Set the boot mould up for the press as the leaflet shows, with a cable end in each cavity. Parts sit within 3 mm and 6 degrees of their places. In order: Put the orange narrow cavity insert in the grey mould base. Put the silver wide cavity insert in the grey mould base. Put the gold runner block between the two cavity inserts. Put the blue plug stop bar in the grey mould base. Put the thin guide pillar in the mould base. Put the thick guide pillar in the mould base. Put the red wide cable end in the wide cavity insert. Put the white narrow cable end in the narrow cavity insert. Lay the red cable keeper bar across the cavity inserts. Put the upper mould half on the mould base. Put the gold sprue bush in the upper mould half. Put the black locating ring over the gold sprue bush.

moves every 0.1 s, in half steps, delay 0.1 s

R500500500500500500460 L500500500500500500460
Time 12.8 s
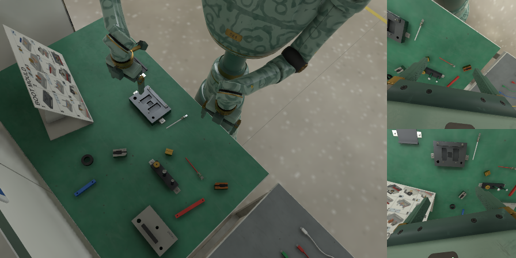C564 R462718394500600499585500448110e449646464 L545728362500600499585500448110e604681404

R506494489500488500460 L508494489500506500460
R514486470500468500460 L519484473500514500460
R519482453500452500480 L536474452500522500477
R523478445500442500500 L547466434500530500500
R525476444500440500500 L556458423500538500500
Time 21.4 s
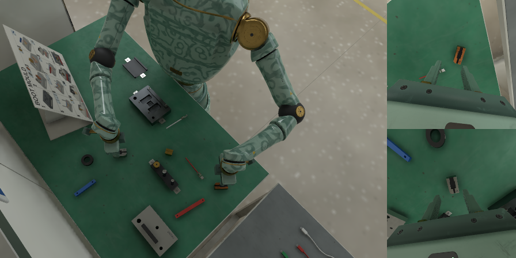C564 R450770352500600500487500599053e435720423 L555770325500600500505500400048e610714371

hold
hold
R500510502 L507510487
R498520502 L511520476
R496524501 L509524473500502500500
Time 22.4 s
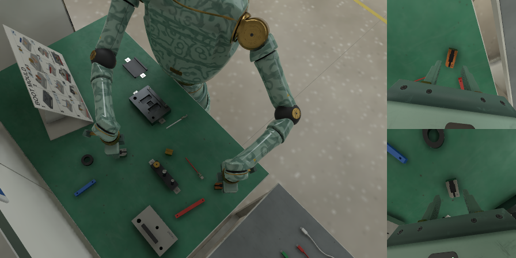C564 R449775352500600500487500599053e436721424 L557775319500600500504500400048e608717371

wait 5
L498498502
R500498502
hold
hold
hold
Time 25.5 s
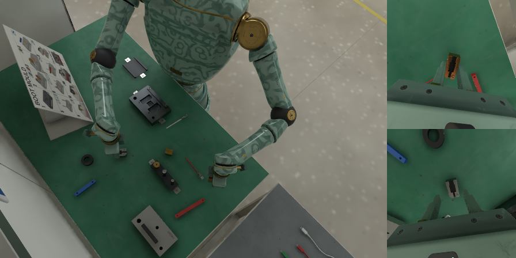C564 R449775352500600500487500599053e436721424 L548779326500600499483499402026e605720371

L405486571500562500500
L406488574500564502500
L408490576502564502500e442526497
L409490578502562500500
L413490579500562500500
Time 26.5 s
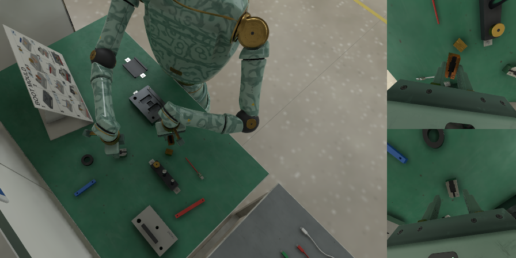C564 R449775352500600500487500599053e436721424 L502775367500600500403500475026e573731369

L436488600502562500500e425510518
L441490603502562500500
L445490603502562502500
L447492604502562502500
L450494600500560500500e426510545
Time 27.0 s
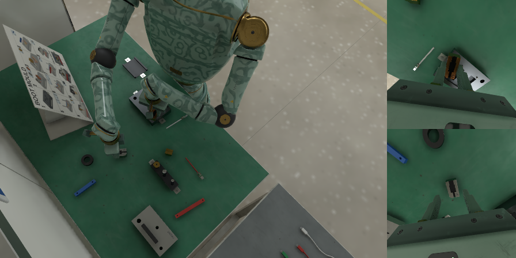C564 R449775352500600500487500599053e436721424 L483773397500600500409500541026e552733375

L456498589500552500500
L463504574502542502500
L474514552502526502500
L486520532500512500500
L495512513500504500500
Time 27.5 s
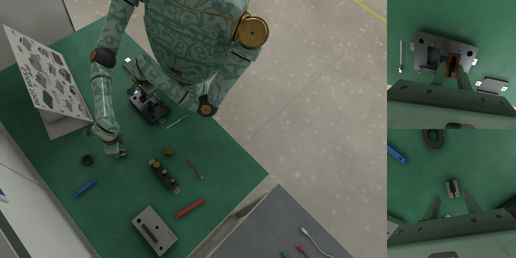C564 R449775352500600500487500599053e436721424 L472775417500600500431500573026e536736387

L499502504
hold
hold
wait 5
L500500502
L502504502
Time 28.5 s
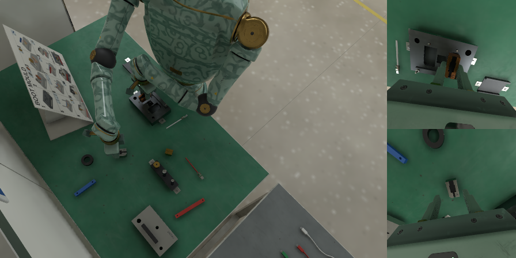C564 R449775352500600500487500599053e436721424 L472776418500600500432500573026e536737388

L502506502
L502506502500500502500
L502508502
L502508502
L502508502
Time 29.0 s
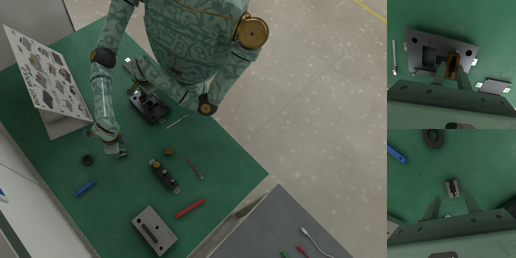C564 R449775352500600500487500599053e436721424 L472779418499600500432500573026e537739390

L501506504498502502500
L502506502
L502504502500500500500
L502504502
L500504500
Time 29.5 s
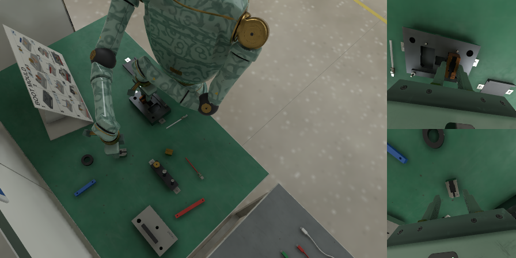C564 R449775352500600500487500599053e436721424 L472781419499600499432500574026e538740391

L500506500
L500506502
L500510502
L500514502
L500498500
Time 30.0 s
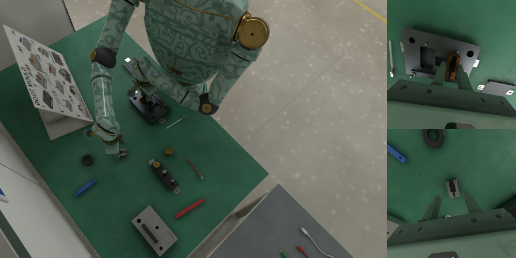C564 R449775352500600500487500599053e436721424 L473781419499600499432500574026e538740391

hold
hold
hold
hold
L498500500
L500502500
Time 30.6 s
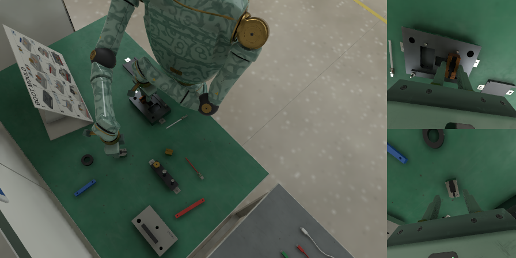C564 R449775352500600500487500599053e436721424 L473781419499600500432500574026e538740391

L500504500
L500506500
L500506500
L500506502
L500504500
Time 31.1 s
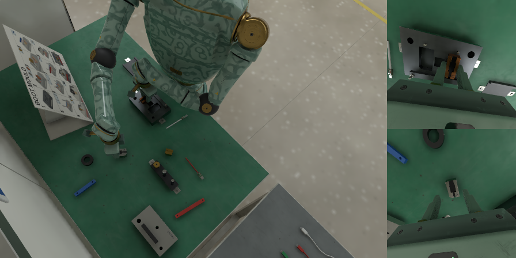C564 R449775352500600500487500599053e436721424 L473783419499600500432500574026e539741391

hold
hold
R504518503 L500500500500500500512
R505538505
R505548505 L500498502
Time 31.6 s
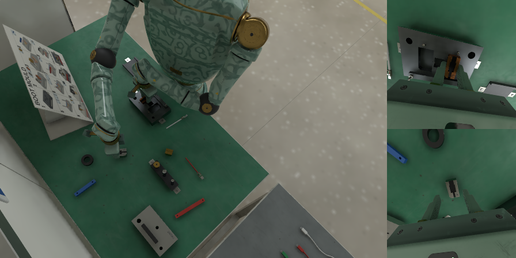C564 R449776352500600500487500599053e436722424 L473784419499600500432500574038e539741392

R503548505 L500494502
R502540502 L500484500
R500528502500498502500 L500474500
R500514502 L502466500
L502464502
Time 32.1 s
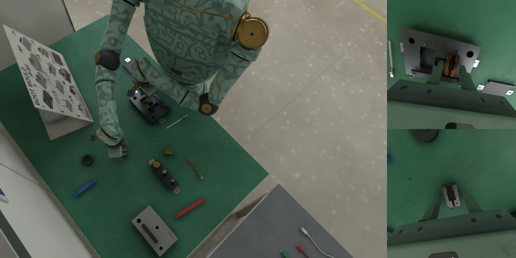C564 R450788353500600500486500599053e439724424 L472781419499600500432500573038e538740390

L500478500
L500492500
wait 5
L502500500
hold
hold
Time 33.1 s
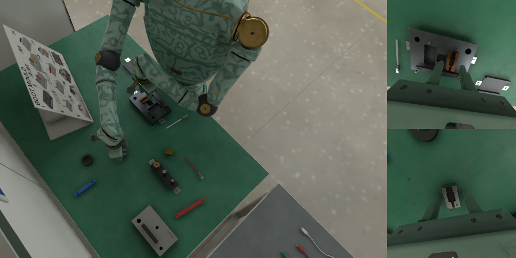C564 R450788353500600500486500599053e439724424 L473776419499600500432500574038e536737388

hold
R500498500500500500460 L500500500500500500508
R500498500500500500460
R502500500500500500460
R502500500500500500490
R502500500500500500490 L506498491500488500500
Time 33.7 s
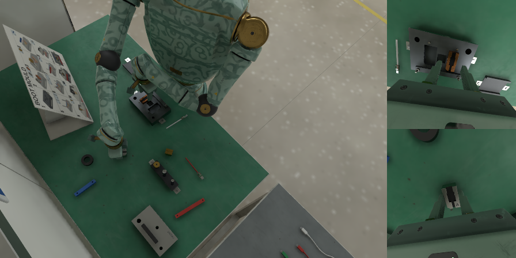C564 R449788353500600500486500599032e440724424 L473776419499600500432500574046e536737388

R500500500498500500490 L514496470500468500500e520500483
L522494451500452500500e532496474
L526494442500442500500e537492466
L528494438500438500500e537488464
L528494438500438500500e537488464
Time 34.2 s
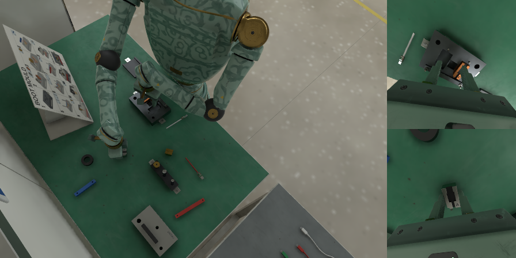C564 R449788353500600500486500599032e439724424 L478775407499600500409499542046e542736382

L528494438500438498500e537486466
L526494438498438498500e536484470
L526492438498438498500e536484472
L528492438500438500500
R500494500 L528494438500438500500
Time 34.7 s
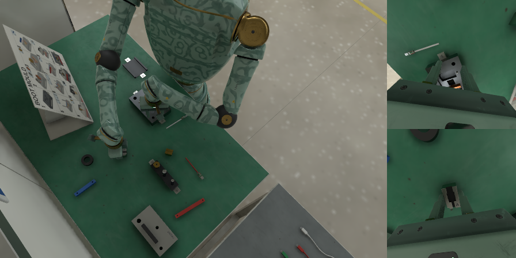C564 R449788353500600500486500599032e439724424 L485773390500600500401500483046e553732374

R502486500 L526494438500438500500
R506472509500498500500 L528494438500438498500
R514460523500494498500 L528494438500438498500e534486484
R526458544502486498500 L528494440498438500500e533490488
R544460568502478500500 L528496440498438500500e533488488
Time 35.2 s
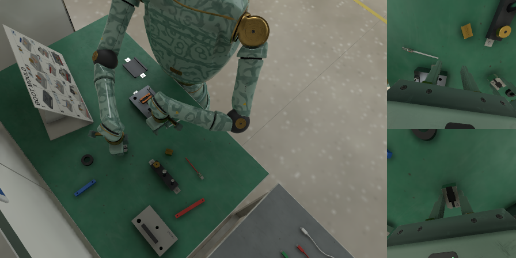C564 R452782356500600499483501599032e436726427 L493771373500600500428500430046e563728367

R555468586500472500500 L528498438500438500500
R561476595502468498500 L528502440500438500500
R564482600504466499500 L524512450500450500500
R564484600502466500500 L517518463500472500500
R562486600502466500500 L510516480498488500500
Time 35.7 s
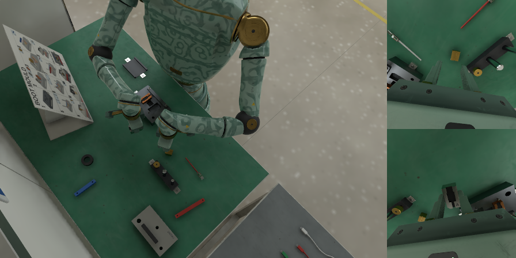C564 R467775381500600499456501590032e428734440 L500773357500600500473500404046e572725365

R561486597502468498500 L503508493
R554492588502472498500e492508519
R547498574502476498500e501512516
R536506556502482500500e506512513
R525514538502490500500
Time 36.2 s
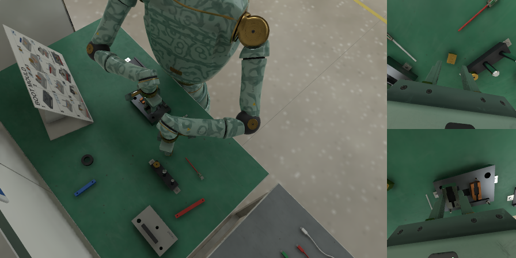C564 R481773404501600499435501576032e425737447 L501775356500600500476500403046e572726365

R514514521
hold
hold
R500498502
hold
hold
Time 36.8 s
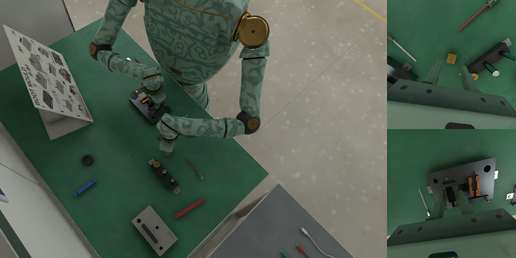C564 R483776408500600500432500574032e426739449 L501775356500600500476500403046e572725365

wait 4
R500500500
R500504500
R500508498498498500500
R500510498
R502510500
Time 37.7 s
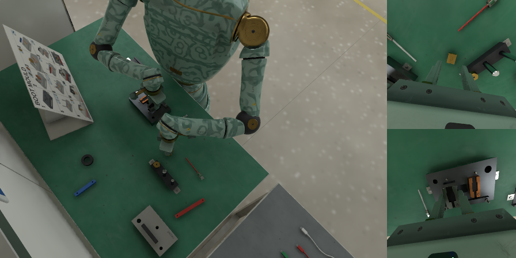C564 R483777407500600499432501573032e427740450 L501775356500600500476500403046e572725365

R500508500498500502500
R500506500
R500506500
R502504502
R500504502
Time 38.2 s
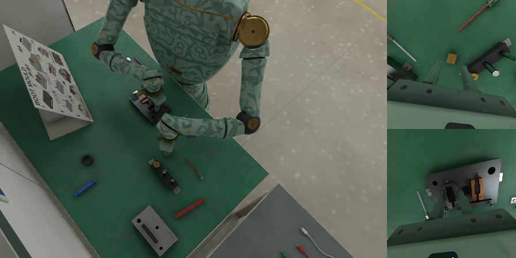C564 R483780407500600498432501573032e428742452 L501775356500600500476500403046e572725365

R500504500
R500506500
R500506500
R500506500
R500506500
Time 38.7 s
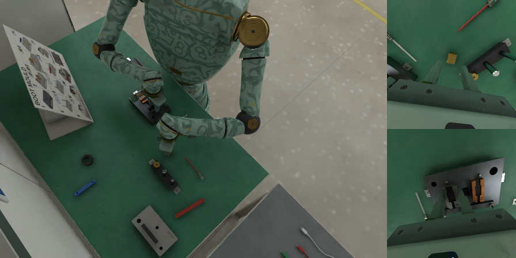C564 R483782407500600498432501573032e429743453 L501775356500600500476500403046e572725365

R500506500
R500504500
hold
hold
R500498500
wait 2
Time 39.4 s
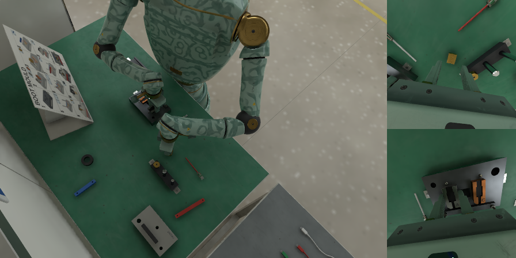C564 R483784407500600499432501573032e429743454 L501775356500600500476500403046e572725365

hold
R500500500500500500512 L502518500
L504538499502502500500
R502500500 L504546499
R502498500 L502544500
R500486500 L500538502
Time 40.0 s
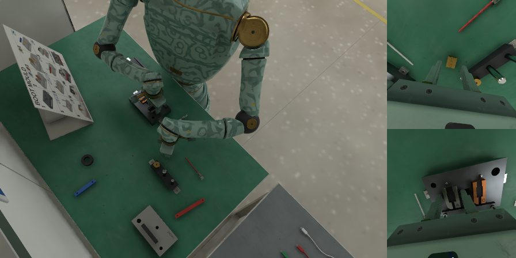C564 R483784407500600499432501573044e429743454 L502781355500600501475501403046e573728368

R500474500 L500526502
R500466502 L500514500
R500464502
R502476500
L502498502
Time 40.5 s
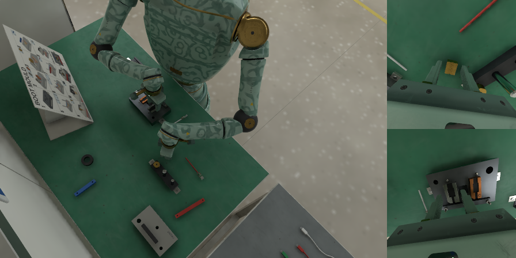C564 R483777407500600498432501573044e426740450 L501788355500600501475501403046e572731370

hold
R500500502
R500500502500500500492 L500498500500500500460
L500498500500500500460
L500500500500500500460
